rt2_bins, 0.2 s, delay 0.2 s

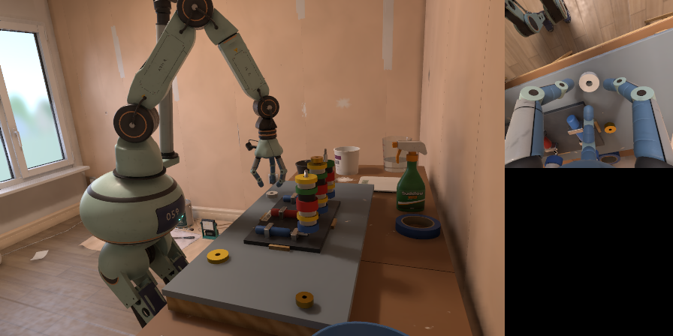R 330 188 865, 0 0 -100, 77 64 0, 51, tips 0 -34 147, 29 16 147, -29 16 146. Base. Camera 713 -818 1196, -39 88 -25, 92 38 -8

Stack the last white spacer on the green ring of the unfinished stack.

0 128 128 115 128 128 128 162 128 128 128 128 128 128 128 128 128 128 128 128
